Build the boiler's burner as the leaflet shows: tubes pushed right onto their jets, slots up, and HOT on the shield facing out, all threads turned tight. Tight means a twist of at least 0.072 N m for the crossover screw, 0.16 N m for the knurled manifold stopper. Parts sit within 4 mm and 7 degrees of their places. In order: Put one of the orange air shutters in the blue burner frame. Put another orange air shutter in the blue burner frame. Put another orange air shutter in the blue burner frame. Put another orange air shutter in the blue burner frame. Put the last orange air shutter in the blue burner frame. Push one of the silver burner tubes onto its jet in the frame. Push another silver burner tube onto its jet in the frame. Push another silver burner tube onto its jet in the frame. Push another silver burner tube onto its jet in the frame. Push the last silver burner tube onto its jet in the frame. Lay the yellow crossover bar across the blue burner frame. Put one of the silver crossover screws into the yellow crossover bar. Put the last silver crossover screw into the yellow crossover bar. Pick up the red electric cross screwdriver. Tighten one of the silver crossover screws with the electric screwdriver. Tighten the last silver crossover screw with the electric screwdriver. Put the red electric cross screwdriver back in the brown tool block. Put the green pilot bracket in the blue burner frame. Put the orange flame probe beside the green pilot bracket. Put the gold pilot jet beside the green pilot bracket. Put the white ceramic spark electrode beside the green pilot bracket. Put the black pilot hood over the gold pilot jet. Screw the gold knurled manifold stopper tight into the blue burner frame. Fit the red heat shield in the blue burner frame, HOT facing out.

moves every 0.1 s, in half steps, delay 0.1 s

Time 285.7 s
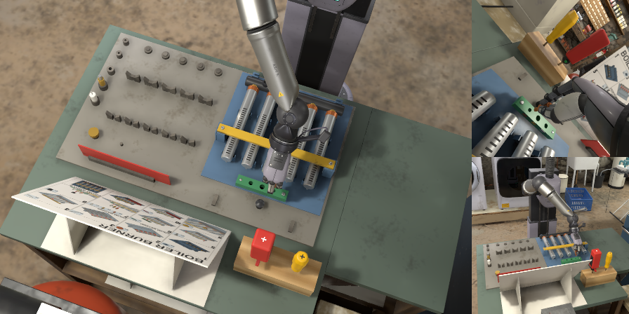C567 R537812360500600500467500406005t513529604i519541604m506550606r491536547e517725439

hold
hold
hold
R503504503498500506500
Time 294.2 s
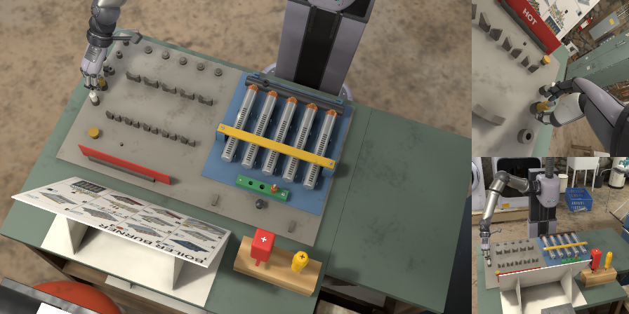C567 R423822436500600500451500413030t512518605i520560605m505561605r491534555e476722480

hold
Rt500507500i500496500m500495500
hold
Rt500507500i500495500m500495500
Rt500506500i500495500m500495500
Rt500506500i500495500m500495500
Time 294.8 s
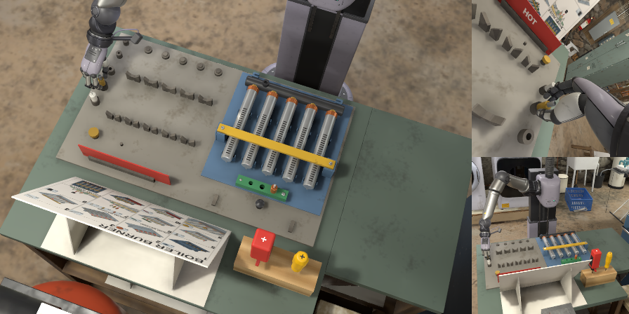C567 R423822436500600500451500413018t512525605i520555605m505555605r491534555e476722480

Rt500506500i500495500m500494500
Rt500503500i500495500m500494500
Rt500501499i500495500m500500499
Ri500495500
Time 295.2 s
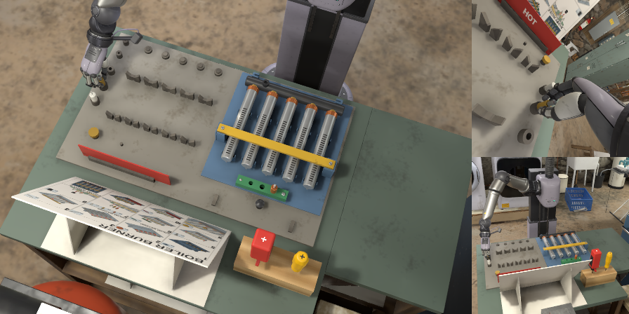C567 R423821436500600500451500413011t512527606i520550606m505551606r491534555e476722480

Rt500508498i500499499m500496498
Rt501513496i499498498m500493498r500500499
Rt502515496i499497498m500492498r500500498
R504496501i499495498
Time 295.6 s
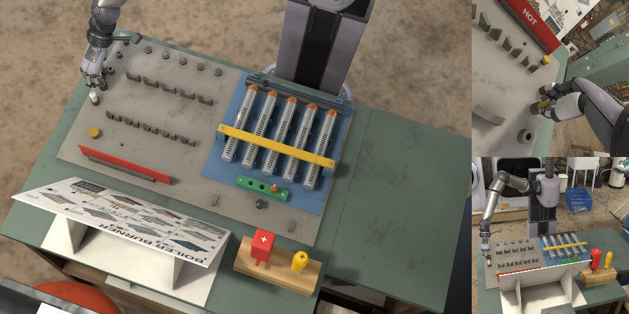C567 R423822436500600500451500413009t512529605i520549605m505551606r491534554e476722480

R504490499m500492497r500500498
R502480499t500512496r500500498
R502466499
R504450499r500500498
